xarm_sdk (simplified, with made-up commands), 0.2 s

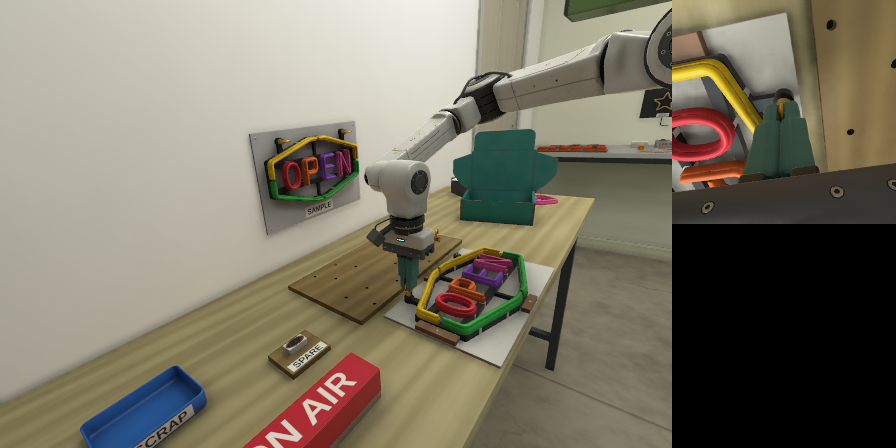R 701 132 42, -1 -1 -100, 100 -2 -1, 4. Base. Camera 391 653 396, 66 -67 -33, -73 -68 -9
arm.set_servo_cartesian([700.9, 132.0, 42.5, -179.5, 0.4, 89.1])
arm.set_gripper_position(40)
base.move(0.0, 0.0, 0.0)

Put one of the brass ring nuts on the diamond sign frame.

arm.set_servo_cartesian([701.2, 132.1, 39.8, -179.7, 0.1, 88.6])
arm.set_gripper_position(0)
